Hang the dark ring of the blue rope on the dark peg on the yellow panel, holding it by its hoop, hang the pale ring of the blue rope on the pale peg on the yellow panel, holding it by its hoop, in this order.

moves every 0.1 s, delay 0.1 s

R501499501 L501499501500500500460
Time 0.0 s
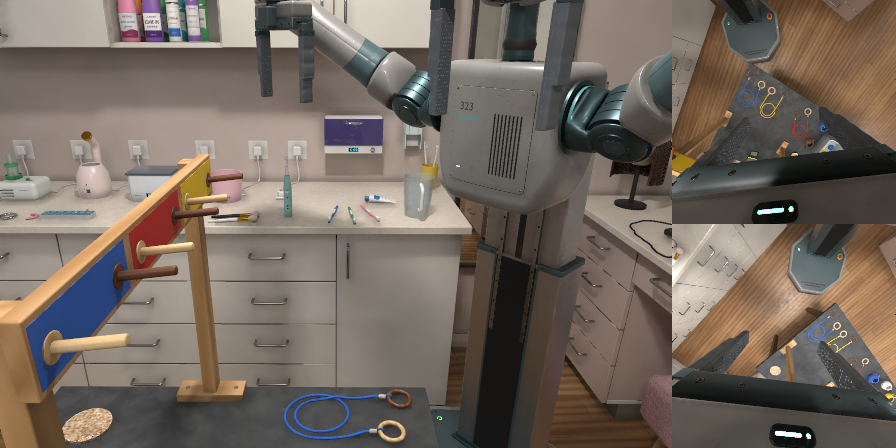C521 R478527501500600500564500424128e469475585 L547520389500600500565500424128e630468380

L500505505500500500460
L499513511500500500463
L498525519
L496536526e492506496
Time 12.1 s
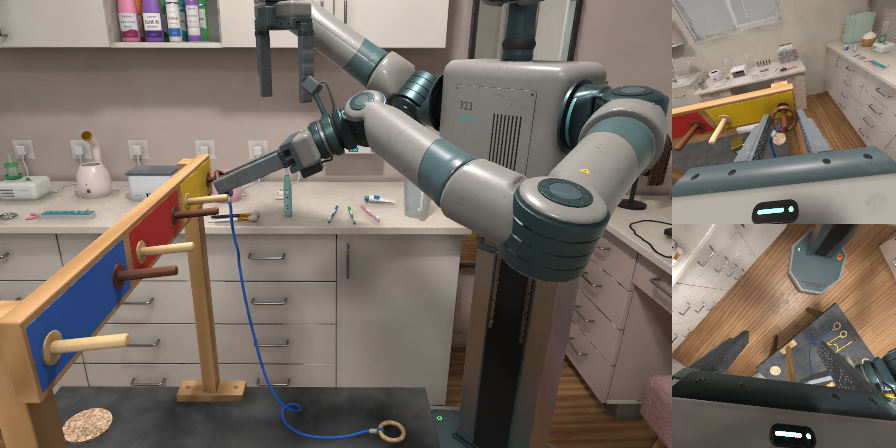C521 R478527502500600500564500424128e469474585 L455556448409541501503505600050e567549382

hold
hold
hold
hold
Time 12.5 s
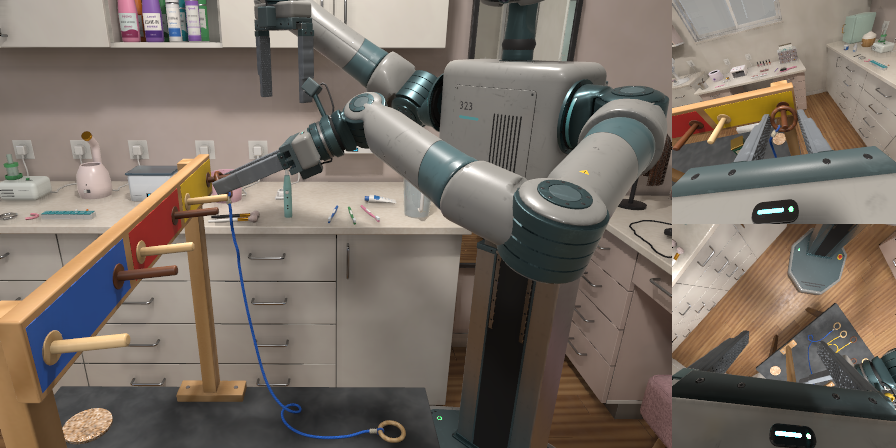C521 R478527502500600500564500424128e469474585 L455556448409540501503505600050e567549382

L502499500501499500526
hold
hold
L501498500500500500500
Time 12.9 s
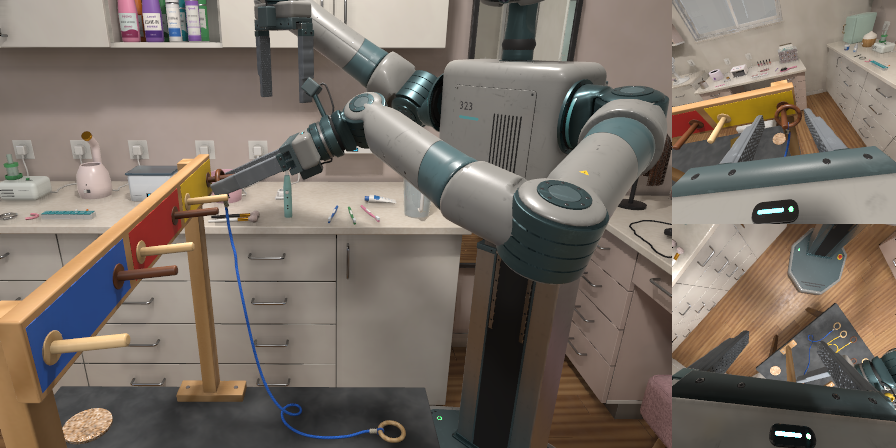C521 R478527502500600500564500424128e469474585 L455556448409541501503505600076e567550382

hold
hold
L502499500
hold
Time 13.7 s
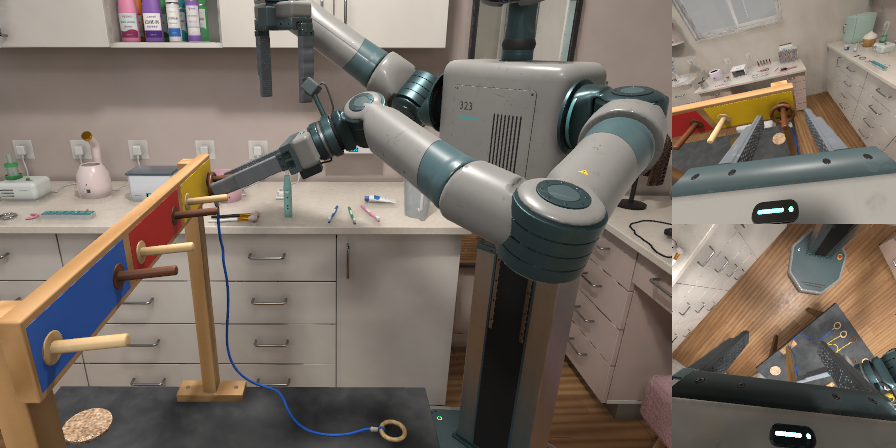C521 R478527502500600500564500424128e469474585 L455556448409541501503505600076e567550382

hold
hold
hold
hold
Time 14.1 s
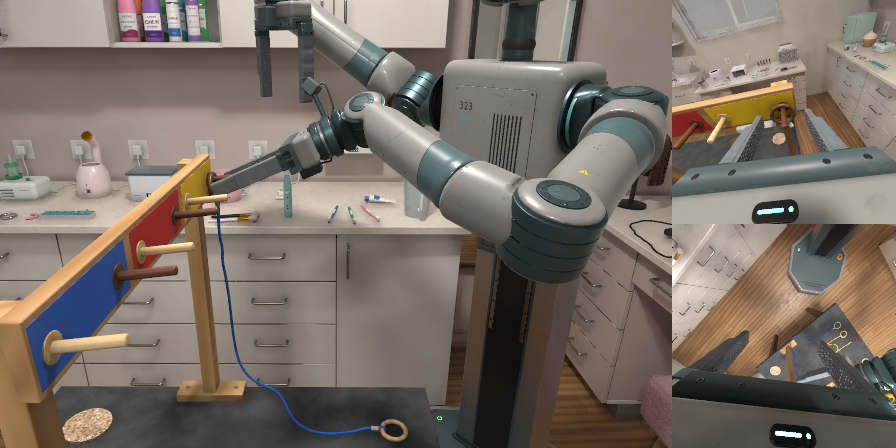C521 R478527502500600500564500424128e469474585 L455556448409541501503505600076e567550382

hold
L510498500
L520497500
L534497499499501500500
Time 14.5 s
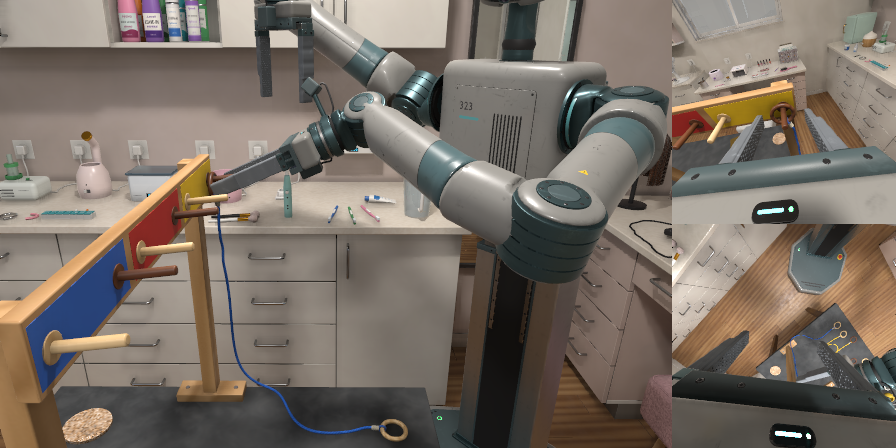C521 R478527502500600500564500424128e469474585 L455556448409541501503505600076e567550382

L545498498498503499500
L555502497494510498500e539491472
L562508495489517496500e552483466
L564514493484524494500e563475462
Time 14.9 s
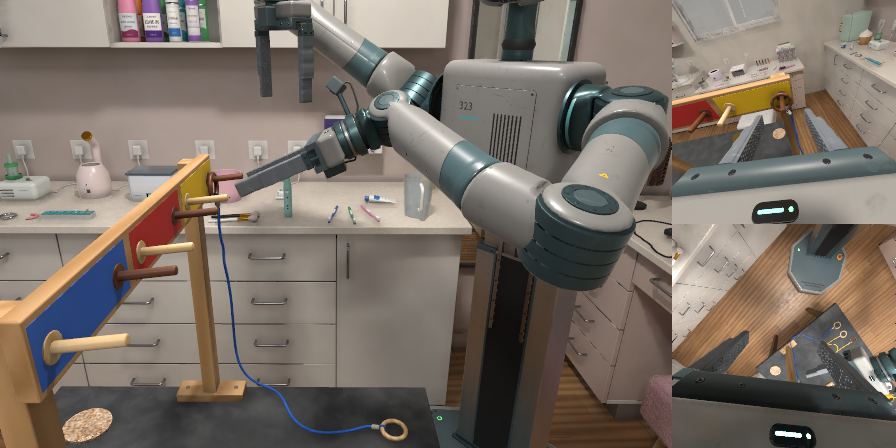C521 R478527502500600500564500424128e469474585 L467556448409541503506507600076e574549377

L563520492482528492500e567471464
L559526490481530491500e567469469
L555531488480531491500e565469474
Re499498498 L551534486480531491500e560469480
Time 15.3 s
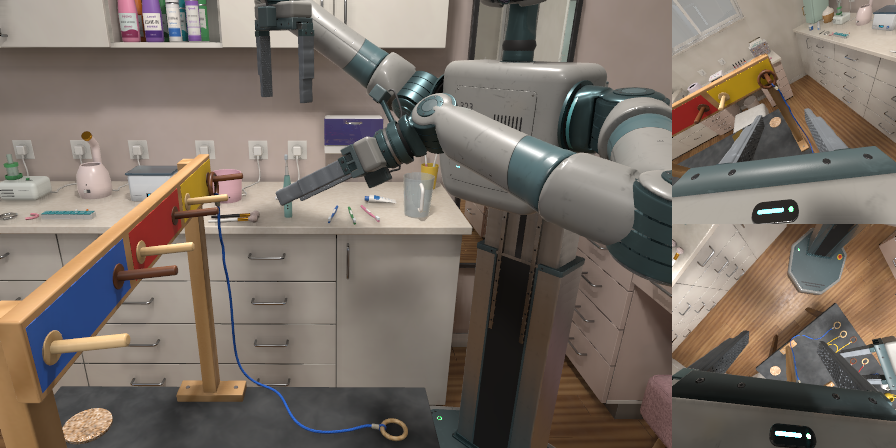C521 R478527502500600500564500424128e469475585 L487562445415550518533523591076e593542366

L549538485480532491500e552472485
Re500498498 L545542484481531491500e543474490
L542545483481531491500
L538548482481531492500
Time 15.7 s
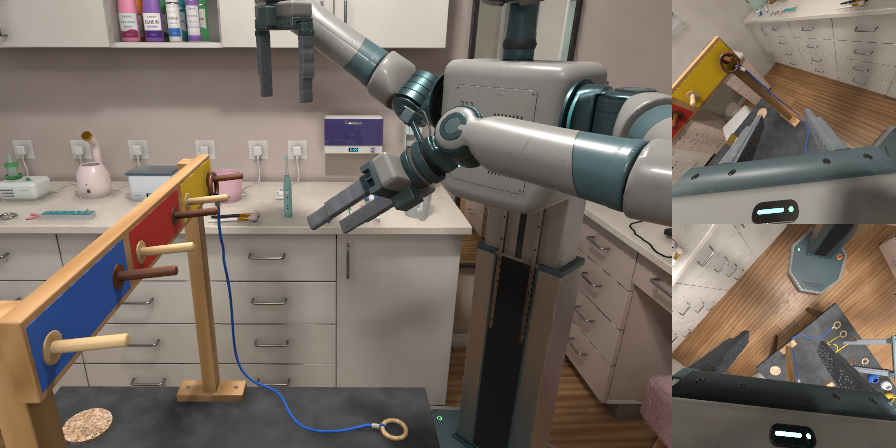C521 R478527501500600500564500424128e469474585 L502573441429563532563537568076e611533360

L536549482480531492500
L532551483480531492500
L530553483480531491500
L527554484480531491500e486500502
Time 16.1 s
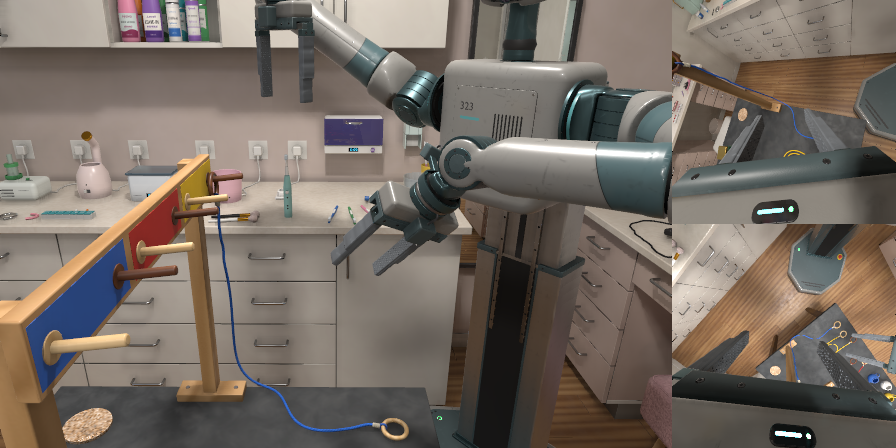C521 R478527501500600500564500424128e469474585 L513589435447576538584541535076e617530359

L525556484479531491500
L523557485479531491500
L521558486479531491500
L519559487479531492500
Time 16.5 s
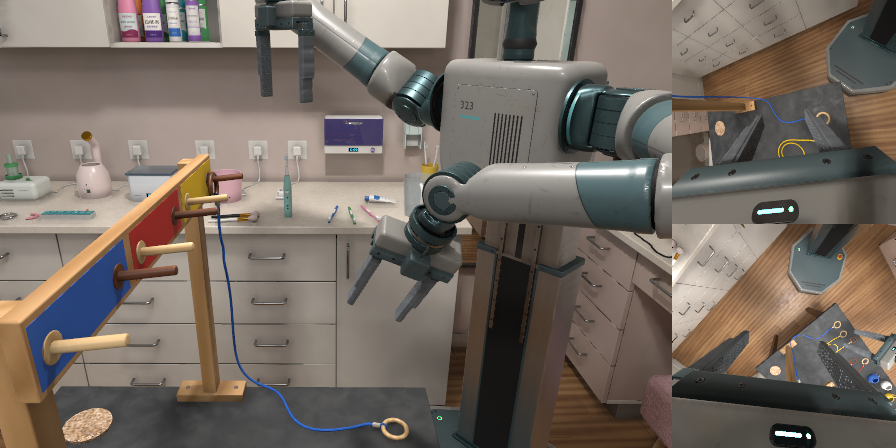C521 R478527501500600500564500424128e469474585 L521607430467588535593536496076e612531360

L516560487479531492500e459509511
L514560489479530492500
L512560490480530492500
L510558492481528492500
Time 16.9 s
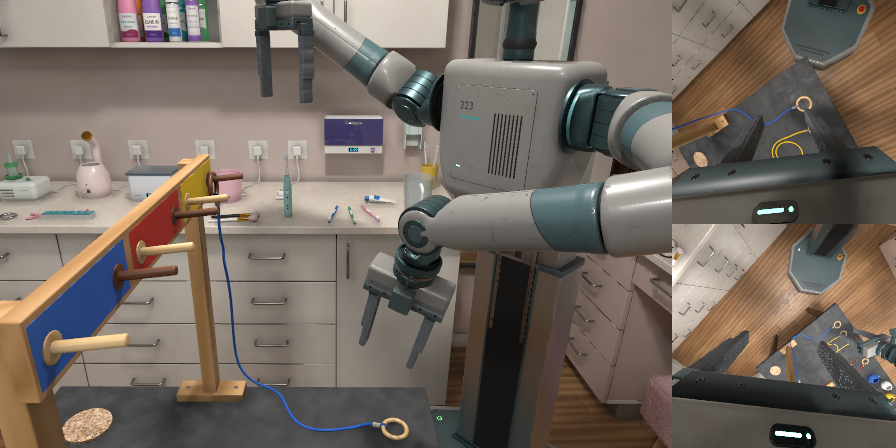C521 R478527501500600500564500424128e469474585 L526626425486596522588523458076e601534363

L508556493482526493500
L505551495486520495500
L504547497490515496500
L503537498494508498500
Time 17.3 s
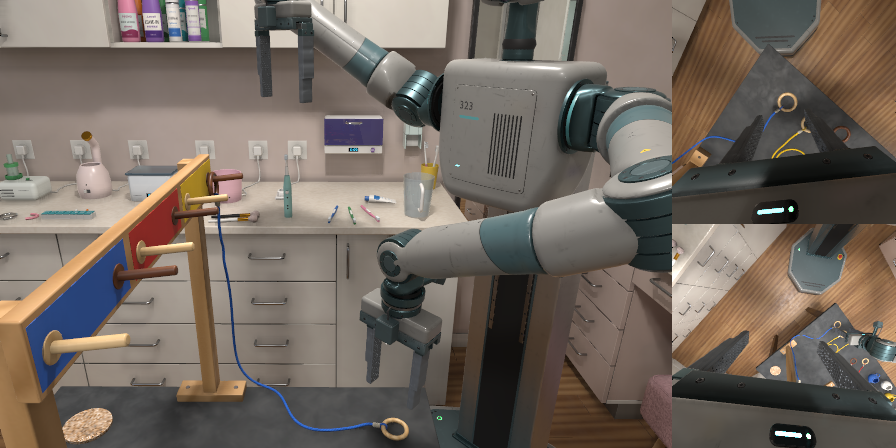C521 R478527502500600500564500424128e469474585 L529645423498600505572505431076e587540369

L503527499
L502515499
Le497503502
L501502500
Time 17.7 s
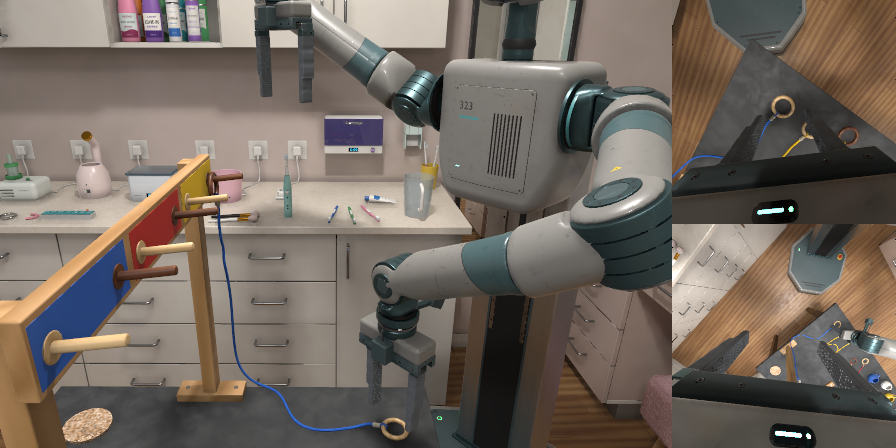C521 R478527502500600500564500424128e469474585 L529655423500600500567500426076e583546371

hold
hold
hold
hold
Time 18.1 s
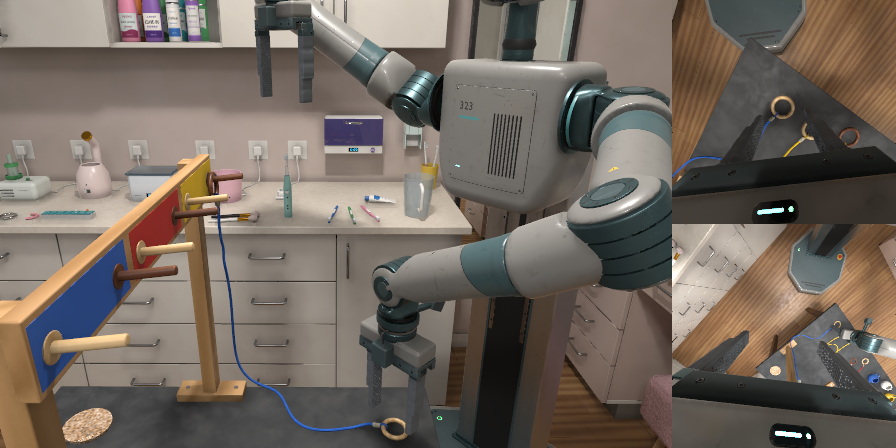C521 R478527502500600500564500424128e469474585 L529656422500600500567500426076e583546371

L503502502500505500500
L504506504500509500500
L505512505500515500500
L505516505500517500500
L505519504499515500500
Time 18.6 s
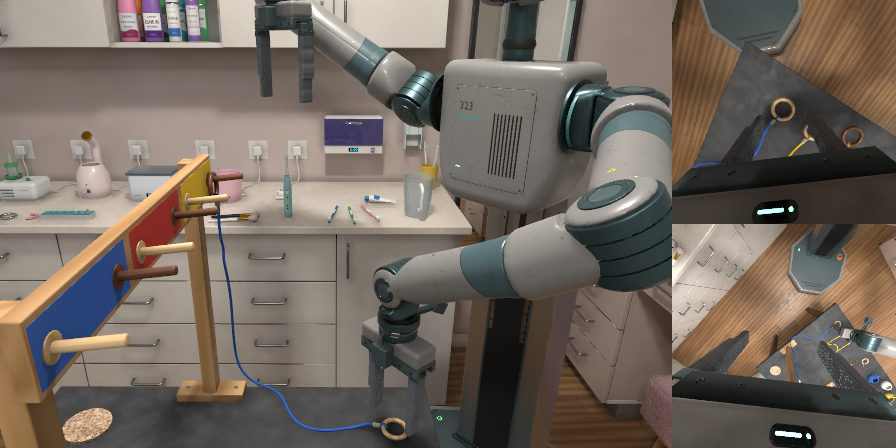C521 R478527502500600500564500424128e469474585 L530657423500600500562500421076e582547372

L504519503499510500500
L503517502
L502512501
L502507501
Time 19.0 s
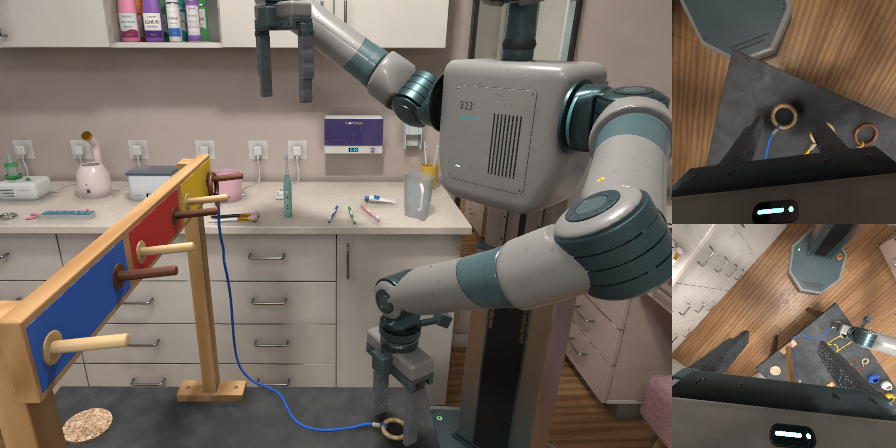C521 R478527502500600500564500424128e469474585 L531663425500600500550499414076e581550373

hold
hold
L501500500
hold
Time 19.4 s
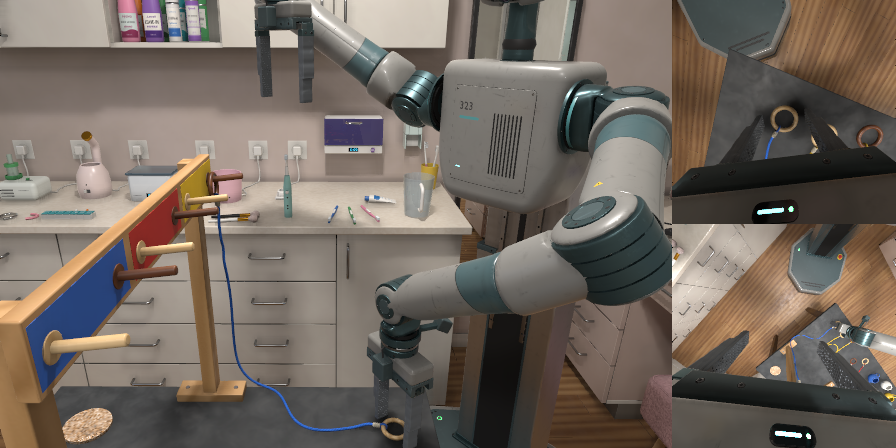C521 R478527502500600500564500424128e469474585 L531665425500600499550499413076e581552374

hold
L501499500500500500466
hold
hold
hold
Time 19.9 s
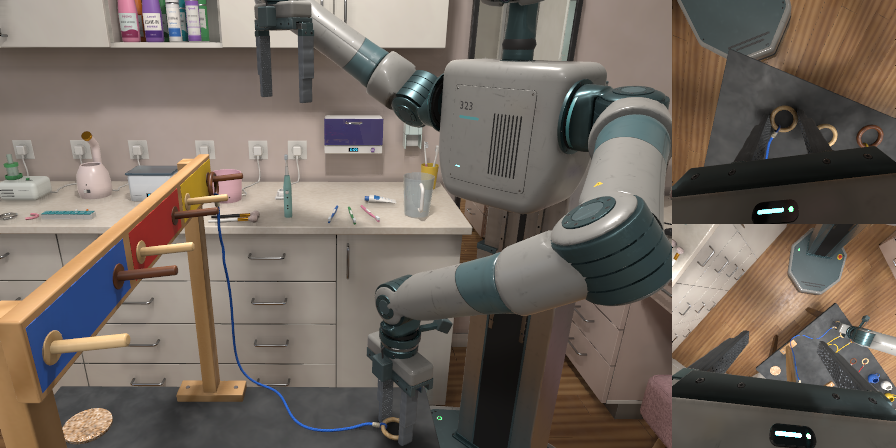C521 R478527502500600500564500424128e469474585 L531665425500600499550499413050e581552374

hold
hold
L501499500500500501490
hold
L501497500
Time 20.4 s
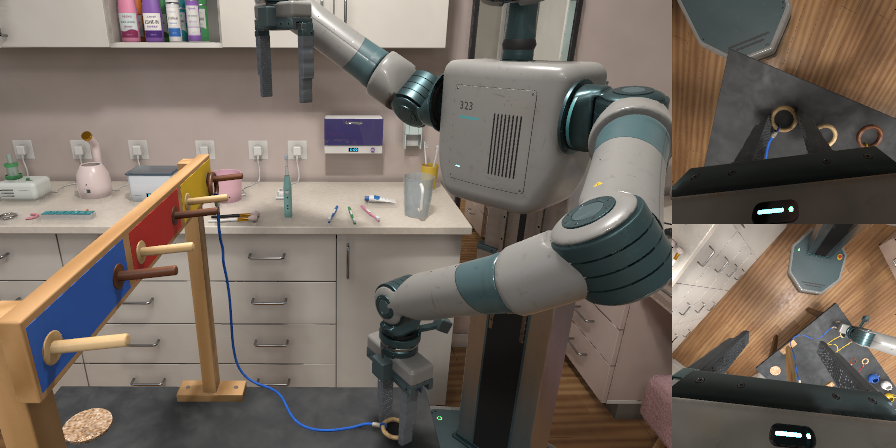C521 R478527502500600500564500424128e469474585 L531665425500600499550499413050e581552374

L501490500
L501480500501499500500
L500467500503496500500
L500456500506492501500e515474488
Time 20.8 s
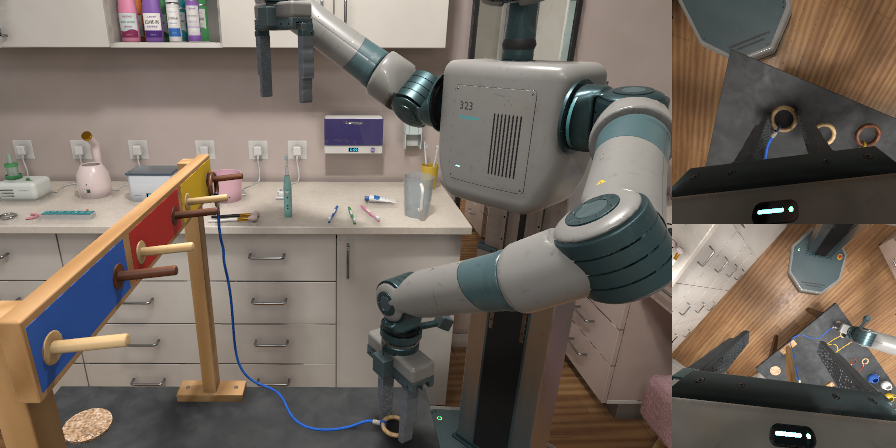C521 R478527502500600500564500424128e469474585 L531663425499600500550500414050e581550373

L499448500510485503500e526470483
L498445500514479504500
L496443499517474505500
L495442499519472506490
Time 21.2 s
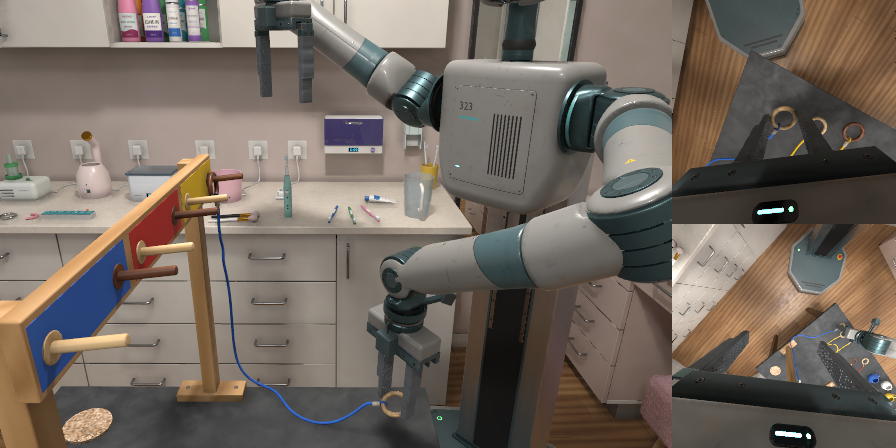C521 R478527502500600500564500424128e469474585 L530648425497600508561508421050e588541368

L493441499520471506490
L492441499520471506490
L490442498520471506500e548488487
L488442498520471506500e544490490
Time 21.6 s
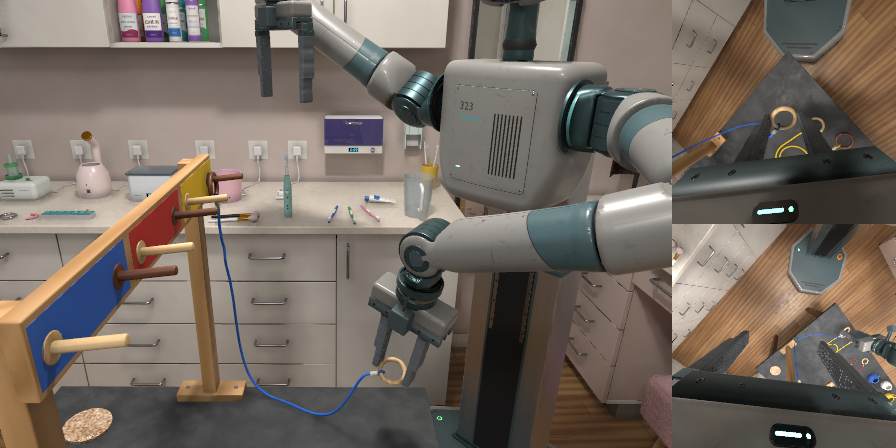C521 R478527501500600500564500424128e469474585 L528630424485596525581526447050e604536362

L487442498520470506500e541489492
L486443498520470506500e539493494
L484443498520470507500e538493495
L483443497520471507500e533493497
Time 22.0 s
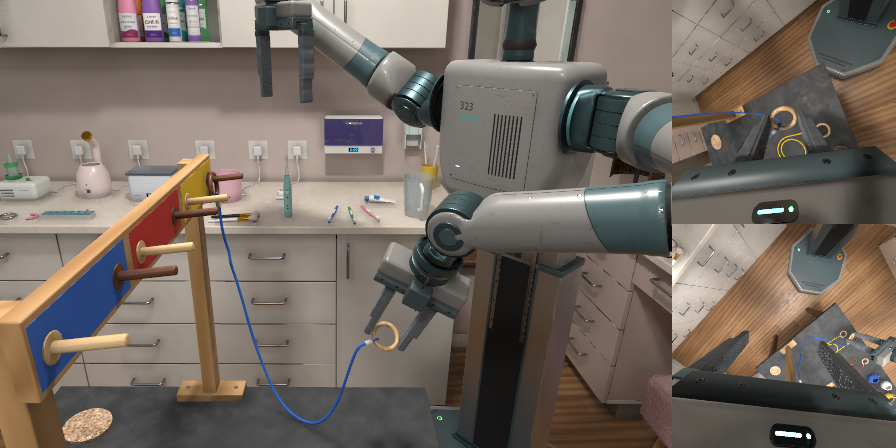C521 R478527501500600500564500424128e469474585 L524612423469587537590540483050e618532359

L481444497520471507500e528492498
L479444497520471507500
L477445497520471506500
L476446497520470507500
